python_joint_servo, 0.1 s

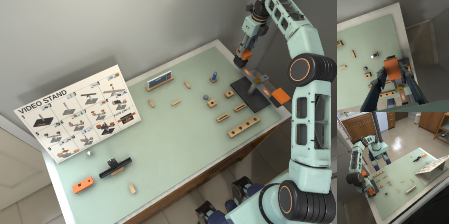R joints 37 58 22 40 -17 85 -22, 609 -329 217, 0 3 -100, -3 -100 -3, 40. Torso joints 377. Base. Camera 169 357 987, 40 -25 -88, -52 -85 0
arm.servo_j([0.653, 1.004, 0.375, 0.699, -0.294, 1.491, -0.388])
arm.gripper.move(0.040)
torso.move(0.377)
base.move(0.000, 0.000, 0.000)

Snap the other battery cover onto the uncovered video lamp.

arm.servo_j([0.656, 0.999, 0.376, 0.708, -0.293, 1.483, -0.387])
arm.gripper.move(0.030)
